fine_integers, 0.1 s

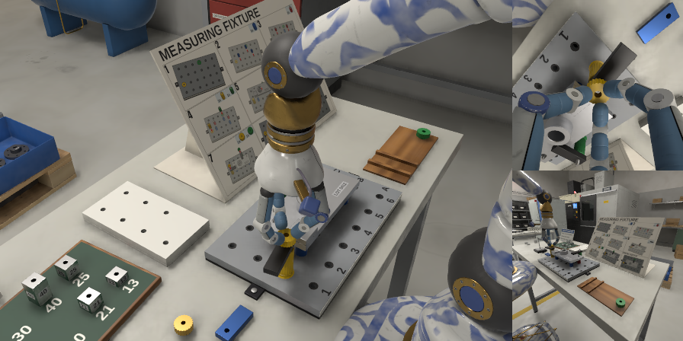R 335 -8 108, 0 1 -100, 96 27 1, 15, tips 0 -15 144, 18 5 145, -9 9 144. Base. Camera 85 442 593, 45 -67 -60, -83 -55 -1
33480,-774,10757,-18973,-25033,-141,1516,0,-1510,14406,1841,490,14512,-894,887,14385,0,0,0

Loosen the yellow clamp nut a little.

33291,-486,10255,-19066,-24873,-122,3747,0,-2810,14706,2541,1290,14712,-2494,1387,14685,21,-8,2
